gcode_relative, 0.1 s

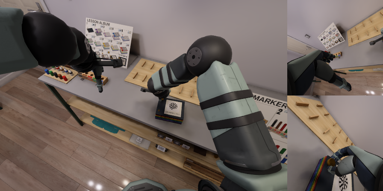R 555 -215 870, -1 1 -100, 74 -67 -2, 19, tips 12 24 104, 20 56 105, 5 54 105, -8 34 54. L 475 61 1152, 0 0 -100, -100 0 0, 81, tips 13 10 103, 18 -89 104, 3 -89 105, -11 -90 102. Base. Camera 129 -16 1457, 62 -13 -77, -21 -98 0

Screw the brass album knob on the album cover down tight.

T1 G91 G1 X-0.2 Y-0.1 Z-2.5 A0.0 B0.0 C-3.2 S2.7
T1 M100 (thumb) -0.3 -1.9 0.7
